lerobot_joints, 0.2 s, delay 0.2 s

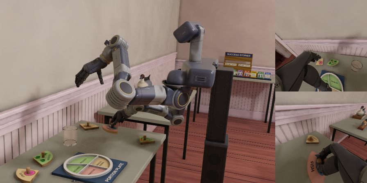R joints 53 28 -86 108 -14 -84 110, 523 -170 93, 50 29 -82, 50 -87 0, 10, tips 15 32 124, 24 58 126, 7 57 125, -10 41 57, -22 41 52. L joints 52 100 -48 102 71 -109 85, 495 230 435, 20 -27 -94, -80 -60 0, 96, tips 15 12 123, 21 -106 124, 4 -106 125, -13 -107 122, -28 -104 102. Torso joints 661. Base. Camera -116 1493 716, 27 -94 -22, -95 -29 5
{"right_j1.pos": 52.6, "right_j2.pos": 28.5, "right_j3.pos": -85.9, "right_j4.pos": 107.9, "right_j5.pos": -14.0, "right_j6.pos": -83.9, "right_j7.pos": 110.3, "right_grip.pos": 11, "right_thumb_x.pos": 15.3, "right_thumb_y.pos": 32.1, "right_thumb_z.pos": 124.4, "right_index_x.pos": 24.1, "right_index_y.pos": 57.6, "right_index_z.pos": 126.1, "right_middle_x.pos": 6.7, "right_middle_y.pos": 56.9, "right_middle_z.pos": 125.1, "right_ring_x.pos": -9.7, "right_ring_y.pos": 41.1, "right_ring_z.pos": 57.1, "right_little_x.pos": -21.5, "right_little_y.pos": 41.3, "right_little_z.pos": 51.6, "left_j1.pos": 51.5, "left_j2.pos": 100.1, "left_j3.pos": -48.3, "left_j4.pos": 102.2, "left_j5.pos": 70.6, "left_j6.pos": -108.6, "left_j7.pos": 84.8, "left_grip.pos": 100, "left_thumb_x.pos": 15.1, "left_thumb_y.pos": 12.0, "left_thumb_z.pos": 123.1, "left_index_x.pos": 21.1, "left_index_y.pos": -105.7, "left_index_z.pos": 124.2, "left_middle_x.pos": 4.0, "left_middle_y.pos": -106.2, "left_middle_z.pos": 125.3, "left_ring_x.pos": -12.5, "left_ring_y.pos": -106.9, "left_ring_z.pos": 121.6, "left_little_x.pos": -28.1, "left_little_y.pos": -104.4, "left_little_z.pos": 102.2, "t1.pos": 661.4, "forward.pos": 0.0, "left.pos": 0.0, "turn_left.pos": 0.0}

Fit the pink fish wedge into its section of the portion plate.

{"right_j1.pos": 52.0, "right_j2.pos": 28.6, "right_j3.pos": -85.5, "right_j4.pos": 108.1, "right_j5.pos": -13.9, "right_j6.pos": -84.4, "right_j7.pos": 110.3, "right_grip.pos": 0, "right_thumb_x.pos": 17.2, "right_thumb_y.pos": 46.0, "right_thumb_z.pos": 120.4, "right_index_x.pos": 22.1, "right_index_y.pos": 48.5, "right_index_z.pos": 123.1, "right_middle_x.pos": 6.3, "right_middle_y.pos": 51.9, "right_middle_z.pos": 123.0, "right_ring_x.pos": -9.8, "right_ring_y.pos": 43.7, "right_ring_z.pos": 55.5, "right_little_x.pos": -21.0, "right_little_y.pos": 40.8, "right_little_z.pos": 51.8, "left_j1.pos": 51.6, "left_j2.pos": 100.1, "left_j3.pos": -48.3, "left_j4.pos": 102.2, "left_j5.pos": 70.6, "left_j6.pos": -108.6, "left_j7.pos": 84.8, "left_grip.pos": 100, "left_thumb_x.pos": 15.1, "left_thumb_y.pos": 12.0, "left_thumb_z.pos": 123.1, "left_index_x.pos": 21.1, "left_index_y.pos": -105.7, "left_index_z.pos": 124.2, "left_middle_x.pos": 4.0, "left_middle_y.pos": -106.2, "left_middle_z.pos": 125.3, "left_ring_x.pos": -12.5, "left_ring_y.pos": -106.9, "left_ring_z.pos": 121.6, "left_little_x.pos": -28.1, "left_little_y.pos": -104.4, "left_little_z.pos": 102.2, "t1.pos": 661.4, "forward.pos": 0.0, "left.pos": 0.0, "turn_left.pos": 0.0}
